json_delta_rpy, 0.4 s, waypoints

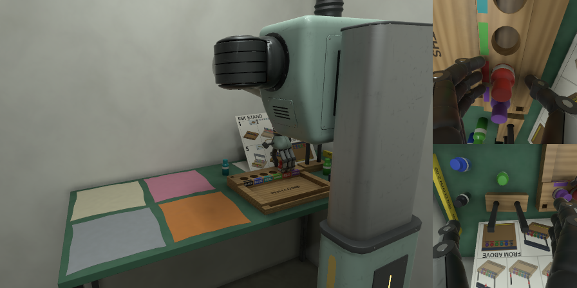R 428 -408 221, 0 0 -100, -1 100 0, 126, tips 0 -75 145, 23 74 147, 0 74 147, -23 74 147. L 448 -194 65, -3 -6 -100, 100 -1 -3, 59, tips 0 37 145, 23 -35 146, 0 -40 146, -23 -35 146. Base. Camera -478 554 490, 88 -41 -26, -43 -90 -3

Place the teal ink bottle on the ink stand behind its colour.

{"right": {"position": {"x": -0.1, "y": -0.2, "z": 0.0}, "thumb": {"thumb_x": 0.0, "thumb_y": 0.1, "thumb_z": 0.0}, "index": {"index_x": 0.0, "index_y": -0.1, "index_z": 0.0}, "middle": {"middle_x": 0.0, "middle_y": -0.1, "middle_z": 0.0}, "ring": {"ring_x": 0.0, "ring_y": -0.1, "ring_z": 0.0}}, "left": {"position": {"x": 0.2, "y": -0.1, "z": 1.2}, "grip": 0.43, "thumb": {"thumb_x": 0.0, "thumb_y": -0.4, "thumb_z": -0.2}, "index": {"index_x": 0.0, "index_y": -0.3, "index_z": 0.0}, "middle": {"middle_x": 0.0, "middle_y": 3.6, "middle_z": 0.0}, "ring": {"ring_x": 0.0, "ring_y": 0.2, "ring_z": 0.1}}, "base": {"forward": -0.1, "left": 0.1, "turn_left": 0.0}}
